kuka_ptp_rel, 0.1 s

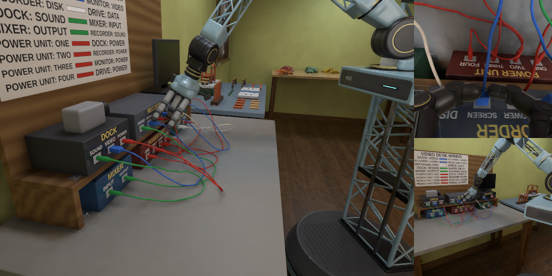R joints 18 49 17 99 -66 15 -21, 860 -98 139, 43 -10 -90, 29 96 4, 8, tips 0 -15 156, 30 127 155, 0 17 161, -30 124 158. Torso joints 583. Camera 848 884 421, -12 -93 -35, -99 12 2

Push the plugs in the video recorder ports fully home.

PTP_REL {A1 0.35, A2 0.05, A3 0.18, A4 0.03, A5 -0.09, A6 -0.46, A7 -0.30}
GRIP(10.0)
SET_ring({ring_x 0.0, ring_y -1.4, ring_z 1.7})
